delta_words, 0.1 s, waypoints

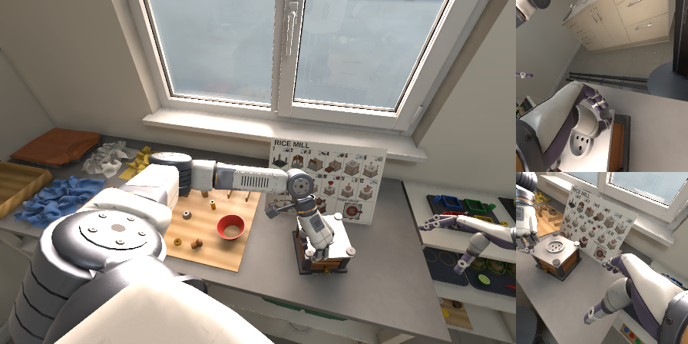R 469 530 278, -43 90 -8, -17 0 99, 96, tips 15 -12 123, 21 106 124, 4 106 125, -13 107 122, -28 104 102. L 154 623 312, 0 100 1, -58 -1 82, 17, tips 16 -31 124, 23 -64 125, 6 -62 125, -10 -41 57, -22 -41 51. Base. Camera 753, 0 69 72, 100 0 0

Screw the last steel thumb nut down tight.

R right 1 tipaway 0t500500500i500500500r500500500l500500500 L right 2 near 3 cw 41 close 15t500481494i499511497m500509497r500498499l501500500 B500500500
